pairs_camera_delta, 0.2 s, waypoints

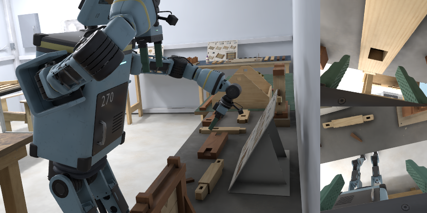R -22 -127 1142, 10 97 22, -32 24 -92, 110. L 268 94 1874, -44 82 37, -32 24 -92, 82. Base. Camera 561, -9 -97 -22

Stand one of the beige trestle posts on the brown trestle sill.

R: position x=+0 y=+0 z=+0 | L: position x=-9 y=+17 z=+7 rotation rx=-0.1 ry=+0.0 rz=-0.1 | base forward=+0 left=+0 turn_left=+0.0
